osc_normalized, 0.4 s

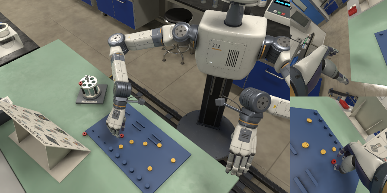R 549 -380 49, 0 0 -100, 100 -1 0, 15, tips 15 26 124, 15 68 126, 7 43 74, -10 40 66, -21 39 60. L 609 112 230, 0 0 -100, -100 0 0, 96, tips 15 12 123, 21 -106 124, 4 -106 125, -13 -107 122, -28 -104 102. Base. Camera 1084 14 1008, -61 -28 -74, -37 93 -6

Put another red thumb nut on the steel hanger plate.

[-0.005, -0.001, -0.067, 0.000, 0.000, 0.000, 0.69, 0.000, 0.000, 0.000, 0.000, 0.000, 0.000, 0.000, 0.000, 0.000, 0.000, 0.000, 0.000, 0.000, 0.000, 0.000, 0.000, 0.000, 0.000, 0.000, 0.000, 0.000, -1.00, 0.000, 0.000, 0.000, 0.000, 0.000, 0.000, 0.000, 0.000, 0.000, 0.000, 0.000, 0.000, 0.000, 0.000, 0.000, 0.000, 0.000, 0.000]
